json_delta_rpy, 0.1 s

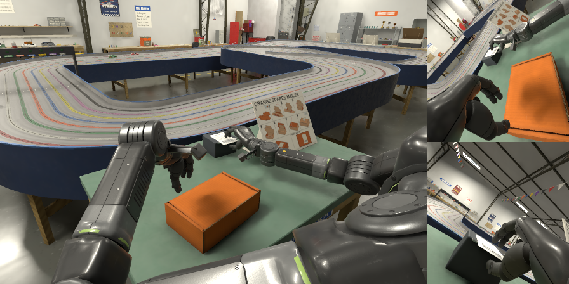R 765 -213 82, 82 -6 -57, 57 -4 82, 32, tips 15 22 124, 24 70 125, 6 69 125, -10 40 66, -22 39 59. L 507 177 165, 10 -14 -99, -60 78 -17, 40, tips 15 -19 125, 23 -75 125, 6 -75 126, -10 -40 66, -21 -39 60. Base. Camera 10 458 534, 72 -55 -42, -61 -80 1

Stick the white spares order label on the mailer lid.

{"right": {"grip": 0.25, "index": {"index_x": 0.0, "index_y": -2.4, "index_z": 0.1}, "middle": {"middle_x": 0.0, "middle_y": -1.4, "middle_z": 0.0}}}
